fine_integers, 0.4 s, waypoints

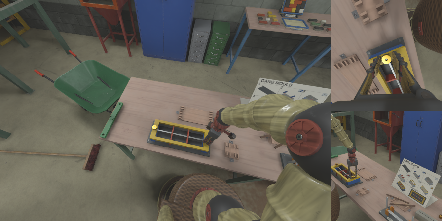R 389 44 94, 0 0 -100, -96 27 0, 37. Base. Camera 41 213 869, 51 16 -85, 30 -95 0
38930,4408,9441,-18904,25055,58,3703,0,0,0

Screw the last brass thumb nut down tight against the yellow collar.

38932,4477,9389,-28049,14009,-88,3707,-6,12,1
